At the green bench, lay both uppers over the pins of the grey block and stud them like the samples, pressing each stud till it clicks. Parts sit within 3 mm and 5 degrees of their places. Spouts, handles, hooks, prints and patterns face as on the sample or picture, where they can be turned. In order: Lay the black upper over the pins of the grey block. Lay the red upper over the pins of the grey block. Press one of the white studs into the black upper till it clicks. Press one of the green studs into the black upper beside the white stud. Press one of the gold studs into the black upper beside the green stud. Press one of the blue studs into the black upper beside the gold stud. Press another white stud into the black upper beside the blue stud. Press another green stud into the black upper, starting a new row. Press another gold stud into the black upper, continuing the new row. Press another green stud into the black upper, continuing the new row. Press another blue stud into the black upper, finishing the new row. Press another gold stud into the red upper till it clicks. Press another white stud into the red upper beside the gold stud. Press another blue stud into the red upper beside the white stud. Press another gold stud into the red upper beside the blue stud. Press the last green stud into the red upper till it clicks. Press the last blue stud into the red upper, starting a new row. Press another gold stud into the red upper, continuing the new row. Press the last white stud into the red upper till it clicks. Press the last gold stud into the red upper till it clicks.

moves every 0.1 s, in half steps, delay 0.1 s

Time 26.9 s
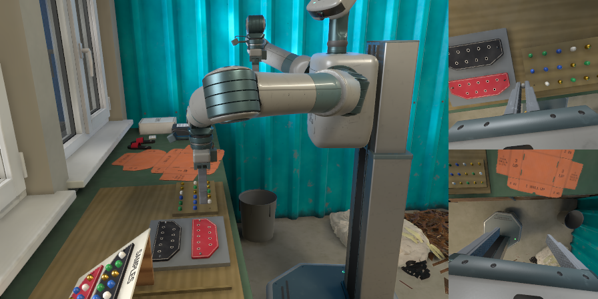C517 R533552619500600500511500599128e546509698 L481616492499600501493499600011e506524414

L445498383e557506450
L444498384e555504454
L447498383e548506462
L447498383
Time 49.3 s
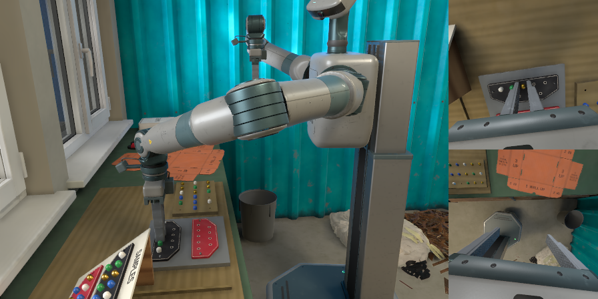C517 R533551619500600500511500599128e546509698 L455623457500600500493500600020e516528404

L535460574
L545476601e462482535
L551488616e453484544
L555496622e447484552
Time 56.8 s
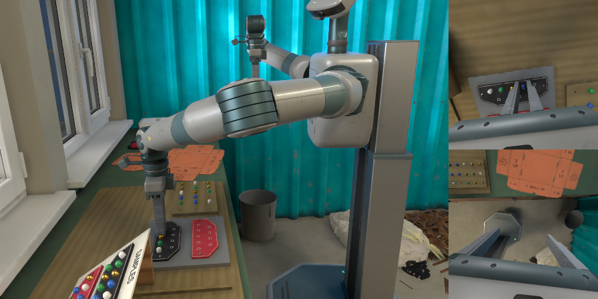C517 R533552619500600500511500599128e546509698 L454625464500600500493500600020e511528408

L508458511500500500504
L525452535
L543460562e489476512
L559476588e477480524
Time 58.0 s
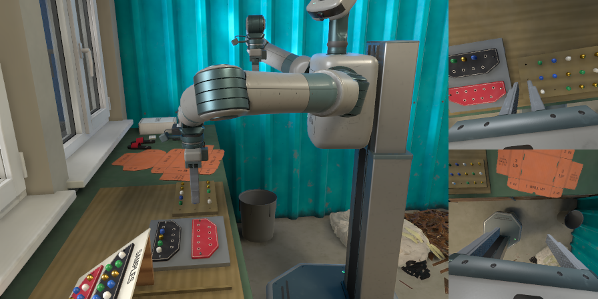C517 R533552619500600500511500599128e546509698 L479618503500600499493501600024e496523427

L544524563
L525534535
L512536515
L505532503
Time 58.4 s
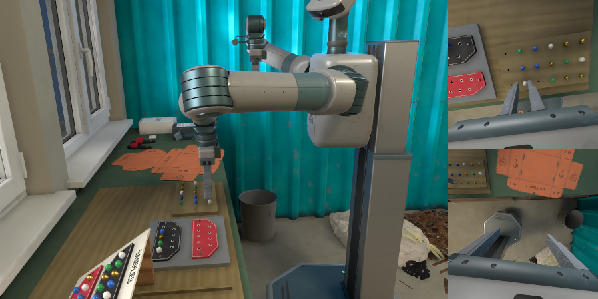C517 R533552619500600500511500599128e546509698 L485621513500600499493501600024e491524434

L503522499
L501514498
hold
hold
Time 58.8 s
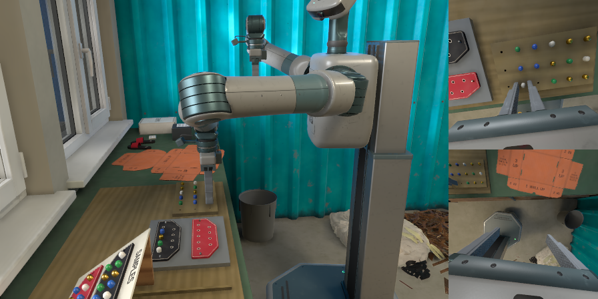C517 R533552619500600500511500599128e546509698 L486626514500600500493500600024e490528435

hold
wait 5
L503500499500500500476
hold
hold
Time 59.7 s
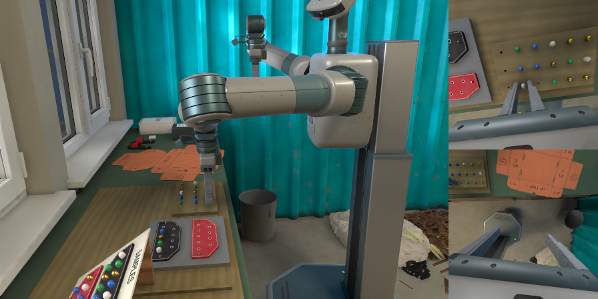C517 R533552619500600500511500599128e546509698 L485626514500600500493500600012e490528434

hold
L500484496
L497460492
L484442474
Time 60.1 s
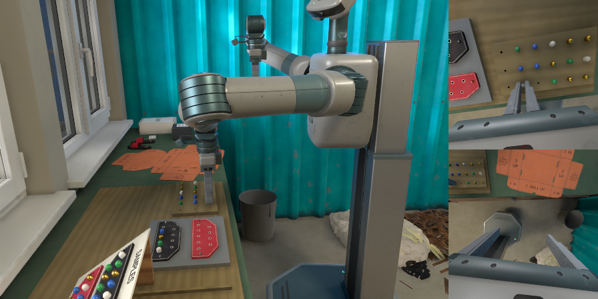C517 R533552619500600500511500599128e546509698 L485624513500600500493500600011e491527434

L464442448e533462452
L441458421e544472439
L426478402
L420492392
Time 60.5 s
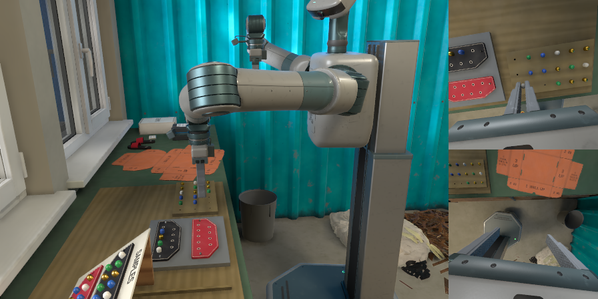C517 R533552619500600500511500599128e546509698 L479617505500600500493500600011e495522427

L418496387499500502500
L418498387
L418498387e537506458
L426506398e525506472
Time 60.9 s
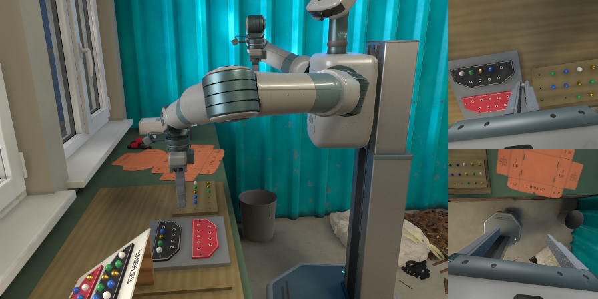C517 R533552619500600500511500599128e546509698 L464616486500600500493500600011e504523416

L439514417
L459518443
L479514471
L492508489
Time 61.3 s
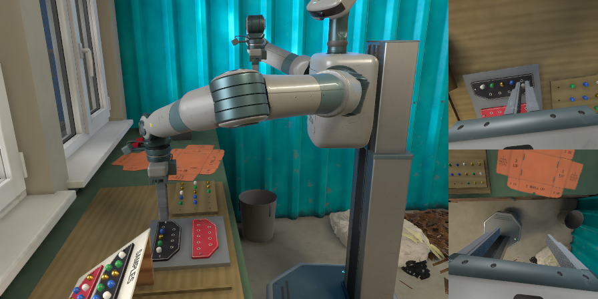C517 R533552619500600500511500599128e546509698 L454619472500600500493500600011e508525412

hold
hold
hold
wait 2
L502510501
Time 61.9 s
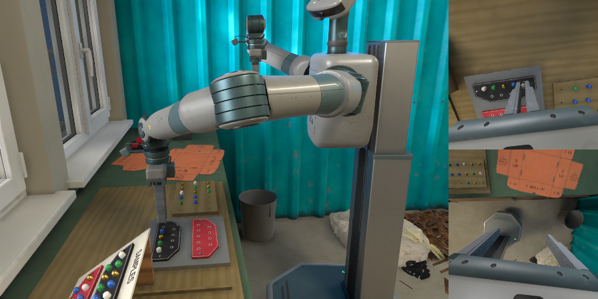C517 R533552619500600500511500599128e546509698 L454619472500600500493500600011e508525412

L501520503
L501524503
L502520501
L503518499
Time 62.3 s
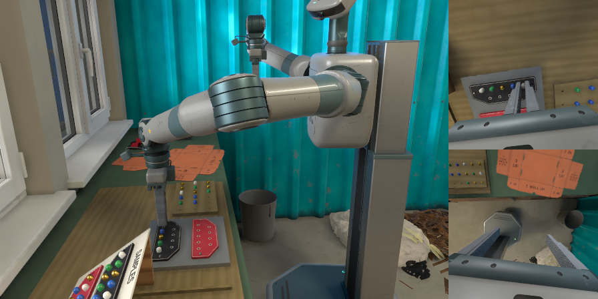C517 R533552619500600500511500599128e546509698 L454623472500600500493500600011e508527412

L503522499
L504526497
L504530496
L506532496
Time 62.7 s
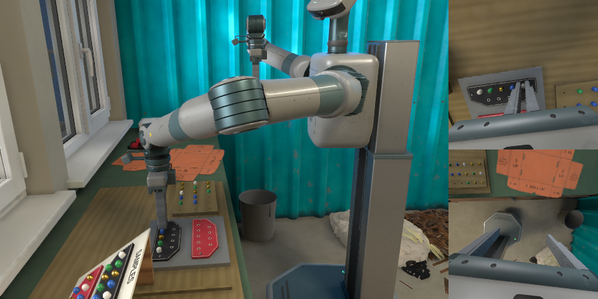C517 R534551619500600500511500599128e546509698 L454625472499600500493500600011e507528412

hold
hold
hold
L504516497
L503506499
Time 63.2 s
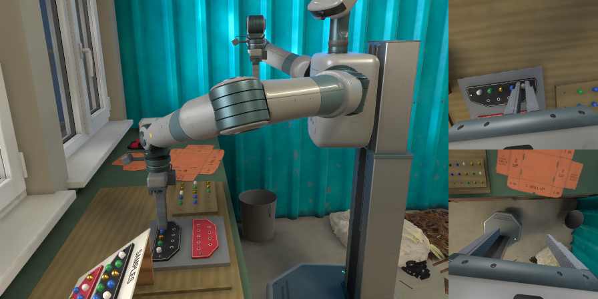C517 R534552619500600500511500599128e546509698 L454625472499600500493500600011e507529412

L503502499
L503498499500500500510
L502498501500500500509
hold
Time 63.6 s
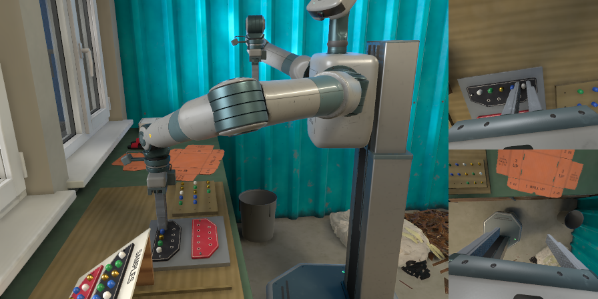C517 R533552619500600500511500599128e546509698 L454625472500600500493500600021e507529412

hold
L502494501
L504476506e498482504
L505456516500500500504
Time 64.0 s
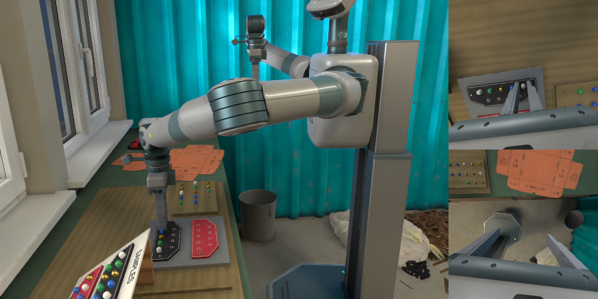C517 R533552619500600500511500599128e546509698 L454625472500600500493500600020e507529412

L510450550
L520460584
L524478616
L528490631e440486575
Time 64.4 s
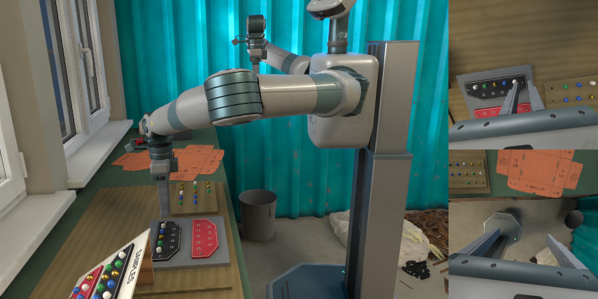C517 R533551619500600500511500599128e546509698 L456617484500600500493500600024e503524417

L530498636
L529504633
L526514612
L521526582
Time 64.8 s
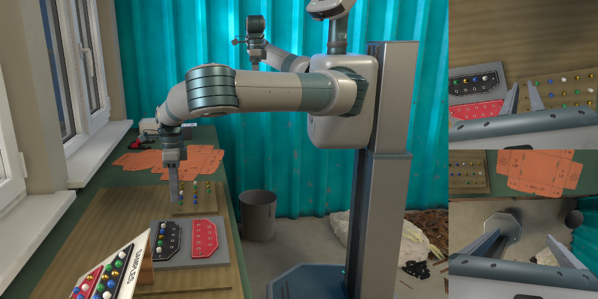C517 R533552619500600500511500599128e546509698 L460618506500600499493501600024e492523432

L512534547
L505536521
L502530505
L502522501
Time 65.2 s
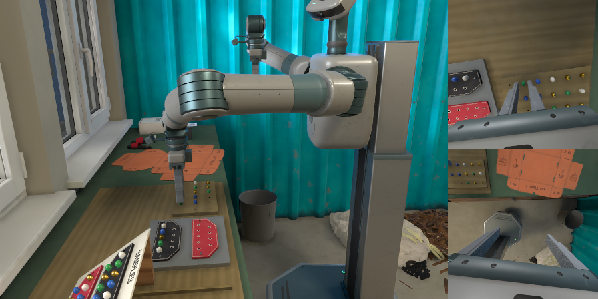C517 R533552619500600500511500599128e546509698 L462624512500600499493501600024e489526437

L501514498e496502507
Le497498505
hold
hold
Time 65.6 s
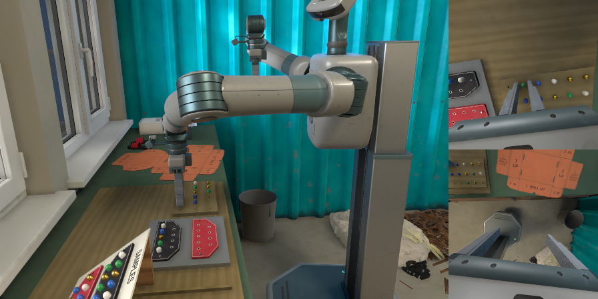C517 R533552619500600500511500599128e546510698 L462626512500600500493500600024e489527438

hold
hold
L502500501500500500476
hold
hold
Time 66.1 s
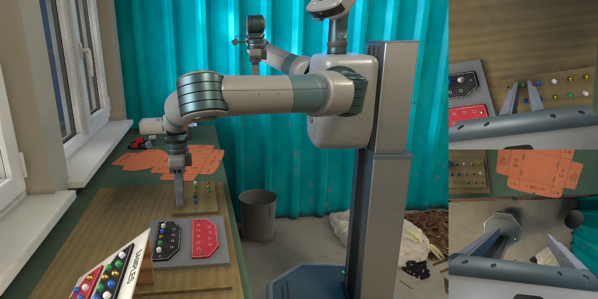C517 R533552619500600500511500599128e546509698 L462626512500600500493500600011e489527438

hold
L502484496
L503458490
L503442468
L503442432
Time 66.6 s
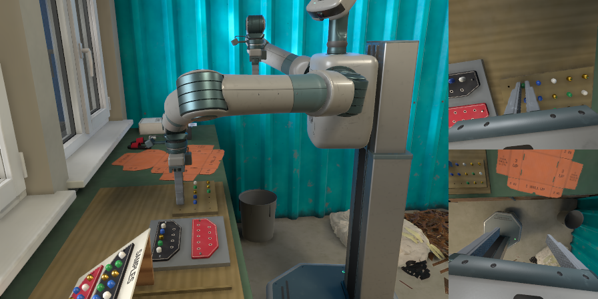C517 R533552619500600500511500599128e546509698 L462624512500600500493500600011e489526437

L505460397
L504478372e568494402
L506492360e578498398
L506496355
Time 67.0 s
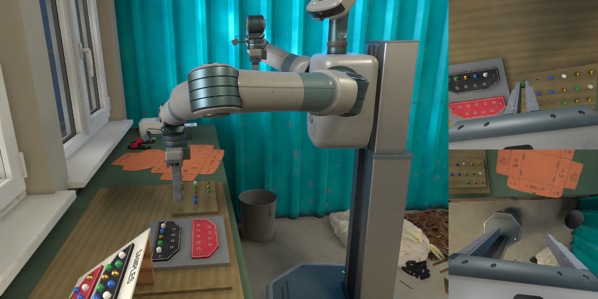C517 R533551619500600500511500599128e546509698 L462616494500600500493500600011e501522420

L506500355
L505496357
L505500357e586510423
L505500357
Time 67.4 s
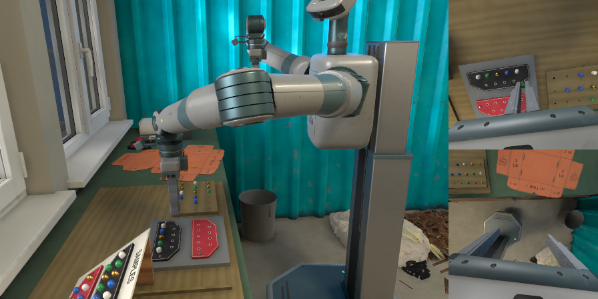C517 R533552619500600500511500599128e546510698 L463616470500600500493500600011e516525405

L505506370
L505514393
L503518428499500502500
L502514461
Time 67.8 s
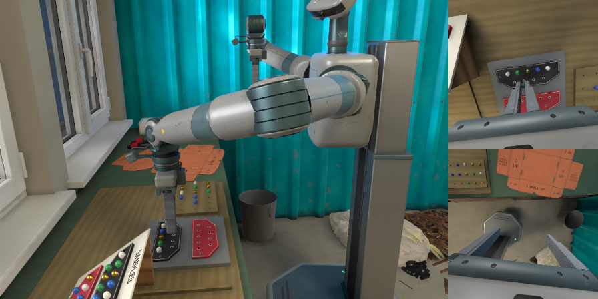C517 R533552619500600500511500599128e546509698 L463617451500600500493500600011e526527397

hold
L501502498
hold
hold
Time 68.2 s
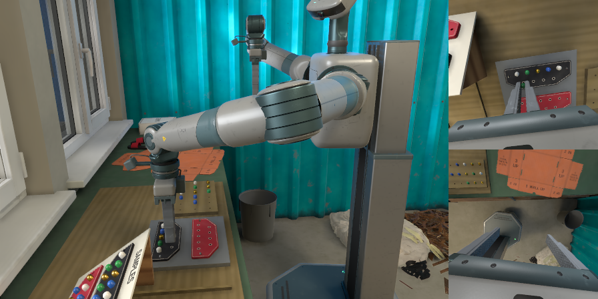C517 R533552619500600500511500599128e546509698 L463619446500600500493500600011e529528395

hold
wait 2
L503498504
hold
hold
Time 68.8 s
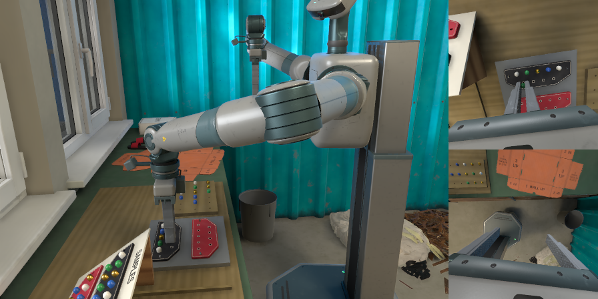C517 R533552619500600500511500599128e546509698 L463620446500600500493500600011e528528396

hold
hold
L503508499
L503518499
L503522499
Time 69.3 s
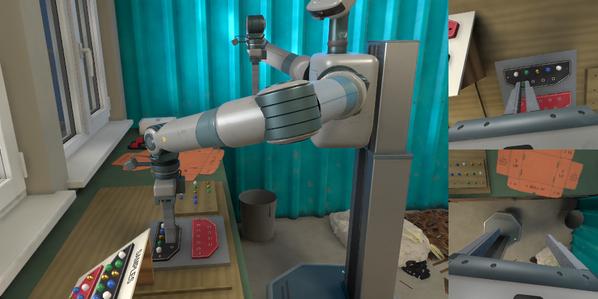C517 R533552619500600500511500599128e546509698 L463621446500600500493500600011e528529396

L503520499
L503518499
L503520499
L504524500
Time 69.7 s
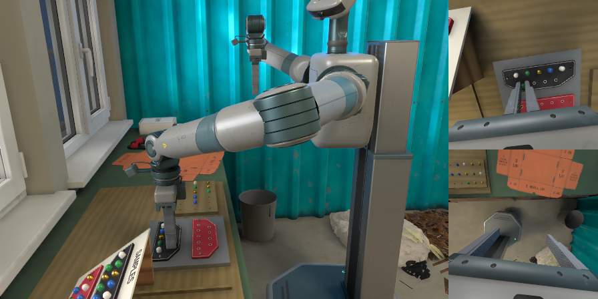C517 R533552619500600500511500599128e546509698 L463624446500600500493500600011e528530396

L505528498e490504506
L505530498
hold
hold
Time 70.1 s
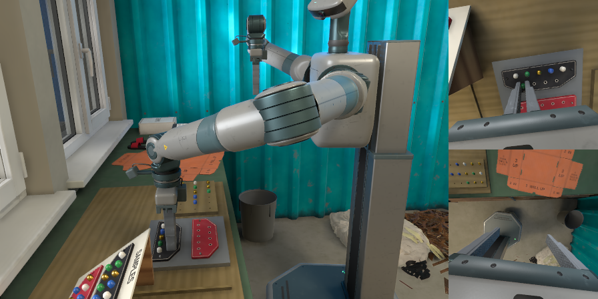C517 R534552619500600500510500599128e546509698 L464625446499600500493500600011e527529396

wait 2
L503516499
L503506499
L502500501
L502498501500500500510
